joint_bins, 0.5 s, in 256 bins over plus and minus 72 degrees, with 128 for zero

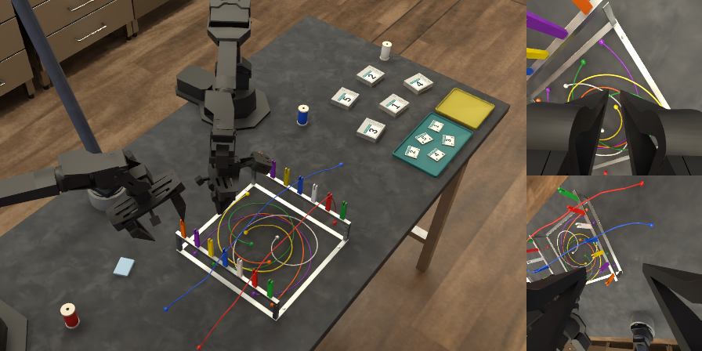R joints 53 0 88 0 73 -99, 320 -132 243, 20 25 -95, -44 -84 -32, 65. L joints 58 18 91 2 59 103, 310 64 99, 9 -20 -98, -71 67 -20, 13. Camera 893 -696 1231, -36 58 -73, 84 55 3

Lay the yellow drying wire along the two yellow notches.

128 128 128 128 128 123 253 128 132 123 129 135 208 62
